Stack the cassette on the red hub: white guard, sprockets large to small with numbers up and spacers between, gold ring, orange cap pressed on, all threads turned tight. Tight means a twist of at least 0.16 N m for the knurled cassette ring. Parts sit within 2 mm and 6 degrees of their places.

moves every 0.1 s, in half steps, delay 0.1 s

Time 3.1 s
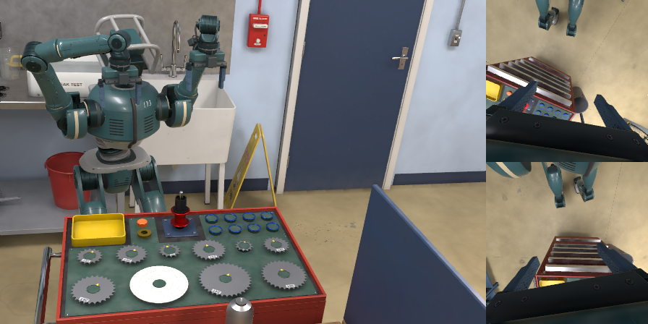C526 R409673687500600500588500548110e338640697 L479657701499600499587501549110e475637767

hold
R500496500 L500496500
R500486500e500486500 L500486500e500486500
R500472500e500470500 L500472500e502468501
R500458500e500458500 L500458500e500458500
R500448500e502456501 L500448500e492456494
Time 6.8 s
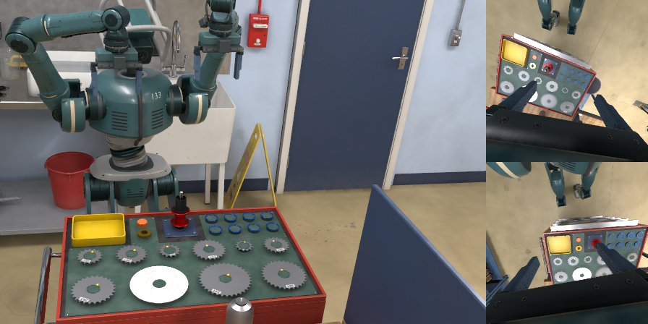C526 R420642622500600501593500538110e350608639 L491625629499600500592501539110e494606694

B509499497
hold
hold
hold
hold
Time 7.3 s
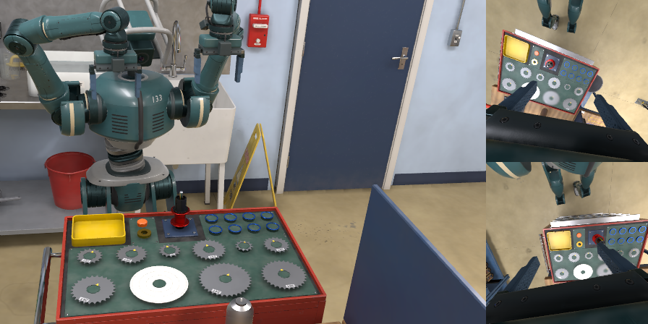C526 R420641620500600500593500537110e350608637 L492625626499600499592501538110e495606691

hold
hold
hold
hold
E500501
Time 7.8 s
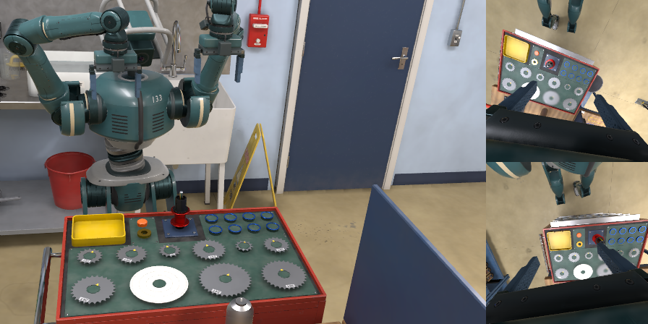C526 R420641619500600500593500537110e351608637 L492625625499600500592501538110e495606691

E494515
E486538
E479558
E479558
E485540
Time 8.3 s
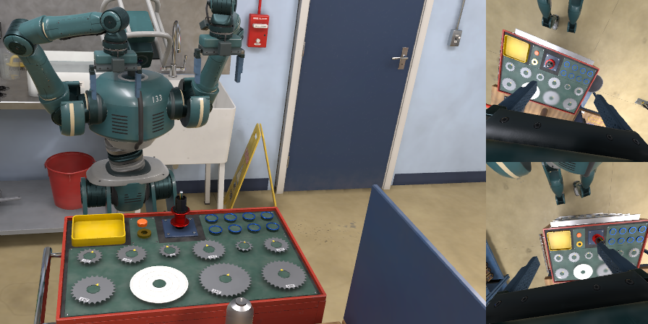C526 R420641619500600500593500537110e351608637 L492625625499600500592501538110e495606691

hold
hold
hold
hold
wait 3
R504502502501502498500
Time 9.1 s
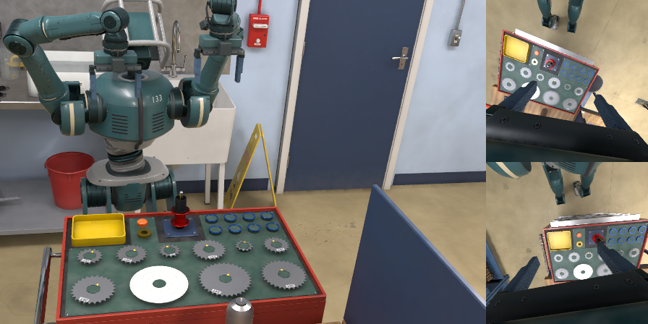C526 R420641619500600500593500537110e351608637 L492625625499600500592501538110e495606691

R509504504504504495500
R517504507508506490500
R525506512510508485500
R534508516514512482500
R541506521520516478500
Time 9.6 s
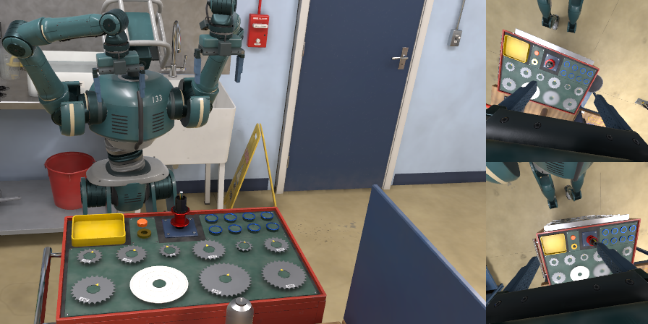C526 R425643622510599507594488530110e350610635 L492625625499600500592501538110e495606691

R549504524526522474500e494508489
R556500527531526472500e494508489
R561492531536530469500e493512484
R566484533543536468500e491516479
R568474530551540469500e489518478
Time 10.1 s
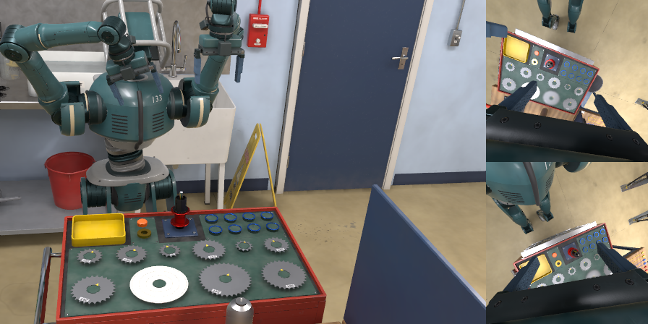C526 R441642629540587529591459498110e348613631 L492625625499600500592501538110e495606691

R567462525560544468500e489520478
R569450517568548469500
R567440505576552472500
R562434491585554476500
R554430472593554477500
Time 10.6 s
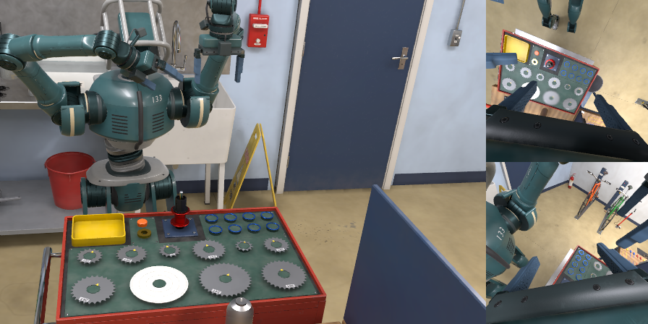C526 R458628632576546546564462433110e346618626 L492625625499600500592501538110e495606691

R546430452600556482500
R537434429607556485500
R529446408615556488500
R515466388617554489500
R504490372622554491500
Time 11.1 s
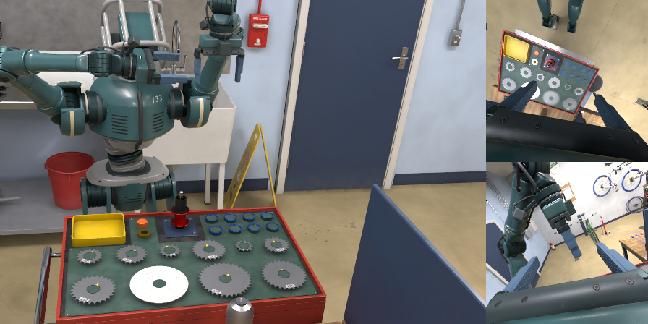C526 R467614611598498520519543412110e342626619 L492625625499600500592501538110e495606691

R492518365624554492500
R480546363628554493500
R468574371625552495500
R458600379625554495500
R450620400620556497500
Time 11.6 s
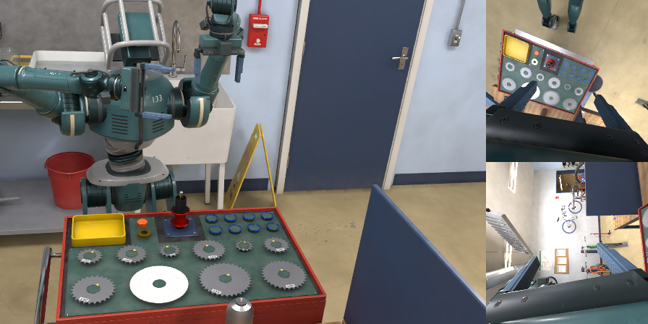C526 R461628577594501466500600502110e337635615 L492625625499600500592501538110e495606691

R442640420617558500500
R435644448610556501500
R430650471606558504500
R425646493599558506500
R426634513589558510500e493524491
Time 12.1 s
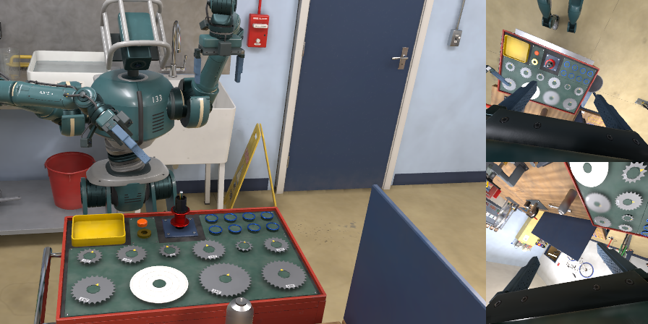C526 R443667565568551446525553581110e333642612 L492625625499600500592501538110e495606691

R426618524582558511500e496524490
R432596531570558513500e499518491
R438574531559556513500e506514491
R448550527547554512500e510510491
R458534518537550511500e512506492
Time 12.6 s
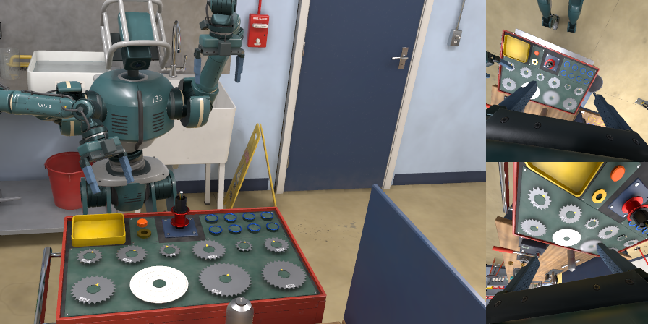C526 R426690573535585462566506575110e333647610 L492625625499600499592501539110e495606691

R469522513527544509500e515504491
R474514511520538508500e512504492
R477510508517534507500e511502494
R481506505513530505500e511504494
R486504503509524506500e509502495
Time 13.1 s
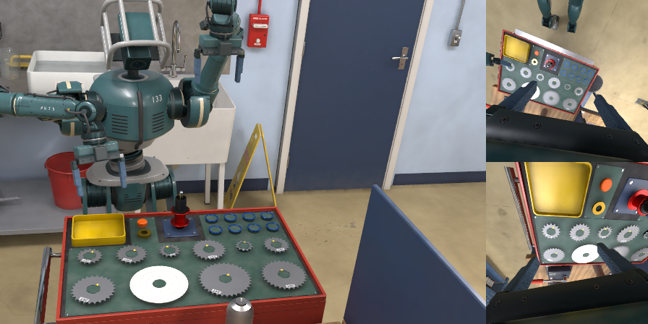C526 R419694576517594470588499548110e336649608 L492625625499600500592501538110e495606691

R490502504507518505500e506502496
R492502503503514503500
R496500500502508501500
hold
hold
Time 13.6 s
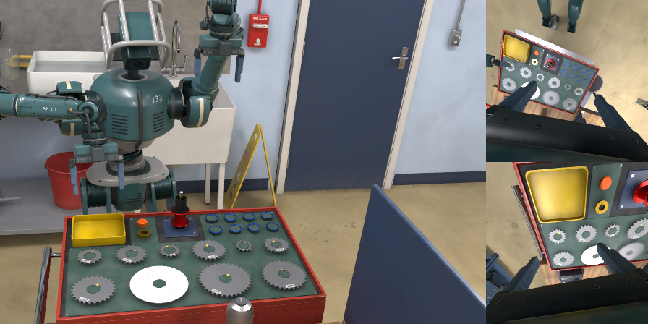C526 R417695576512595471592500538110e337649607 L492625625499600500592501538110e495606691

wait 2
L497502497499498502500
L492504493498496506500
L486506486494494509500
L480510481493492512500
L473512476492490519500
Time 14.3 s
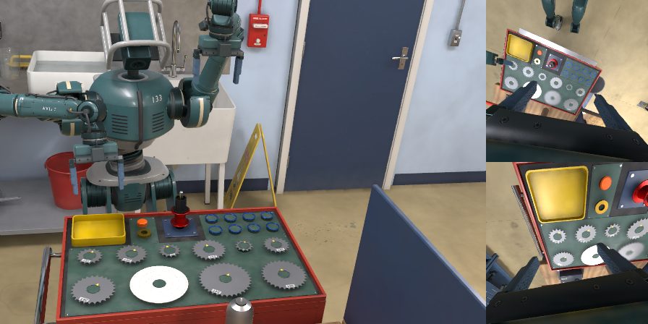C526 R417695576512595471592500538110e337649607 L490626623495600497591506542110e496606691

L468512472490486524500
L462510467491482529500
L451506465490478535500
L444502462492474540500
L440496463496470546500
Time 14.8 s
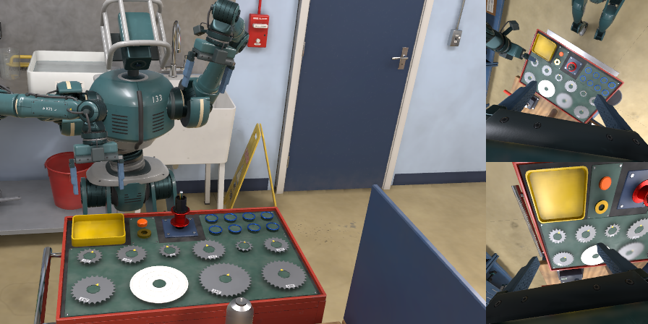C526 R417695576512595471592500538110e337649607 L479628614471595486578532554110e501608690

L435490463500468554500
L431480461504464560500
L431468463510462567500
L436456466516460571500
L442444468525458577500
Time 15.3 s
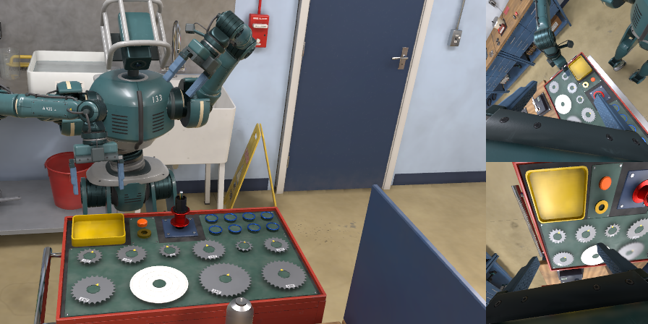C526 R417695576512595471592500538110e337649607 L462623604433570474532559574110e507612688

L451430467535456585500e538524498
L466422467544460589500e538528496
L483418467550462594500e538528498
L501416466560466598500e539528501
L519416464568470603500e539530501
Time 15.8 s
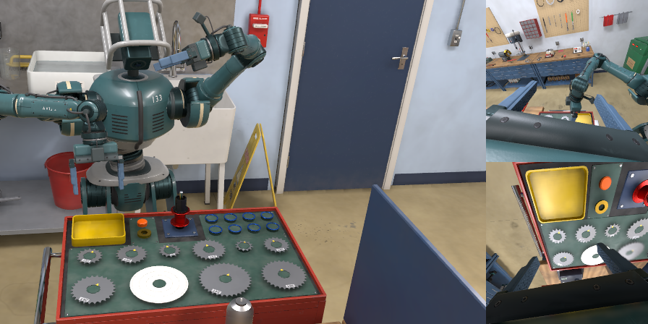C526 R417695576512595471592500538110e337649607 L453604595410517459463521590110e517619688

L537424461574476605500e536532502
L556438458579480608500e537534504
L570454455583486609500e537534504
L580472457584492612500e536534506
L584492457585494614500e534534507
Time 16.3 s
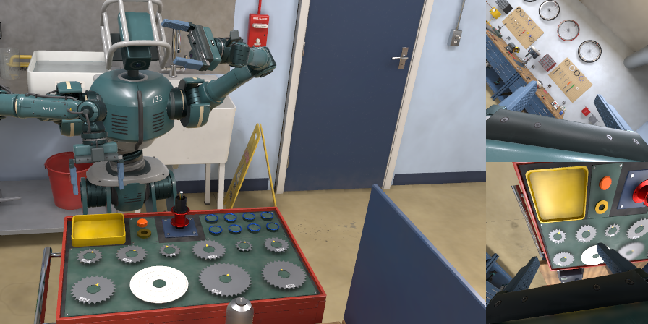C526 R417695576512595471592500538110e337649607 L466588585429471437477425561110e526627688

L570512459579494603500e528530505
L543522468568490583500e517522500
L515526480554486559500e508514497
L497530490547484543500e502508494
L496530498543482537500
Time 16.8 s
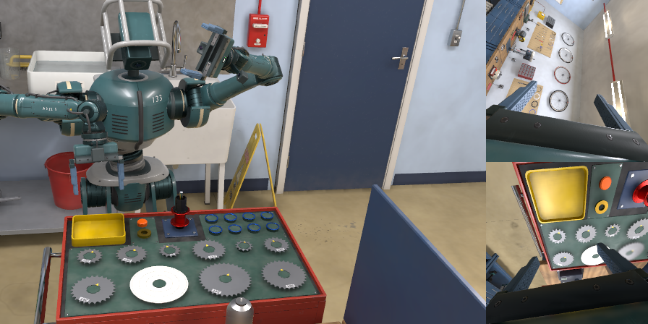C526 R417695576512595471592500538110e337649607 L478592577460473412544410508110e530632689

L498538506541482536500
L502544512541480536500e502506494
L512560513543478537500e504510495
L530594506553476541500e508512497
L552638499564470550500e511516500
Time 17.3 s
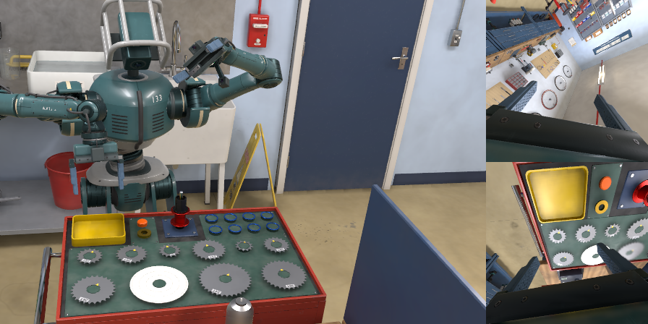C526 R417695576512595471592500538110e337649607 L479605579482501402572432486110e531634688

L565670505571462555500e514520502
L568684519572458551500e514522502
L561676536569456547500e514520503
L551660551565456541500e513520505
L544644561560456533500e511518505
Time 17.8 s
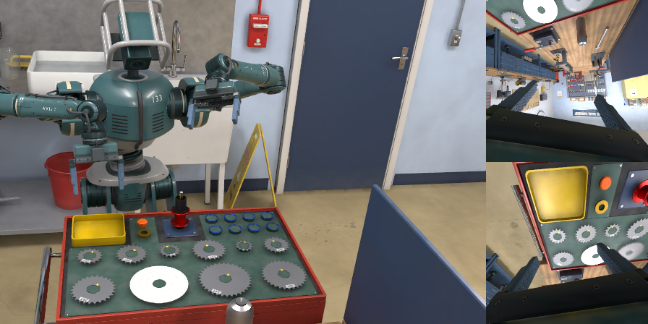C526 R417695576512595471592500538110e337649607 L495649585503556417598483492110e535640689

L536624566554460526500e511516505
L529606568549462522500
L523586565543466517500
L518570561538470513500
L514558555533476509500
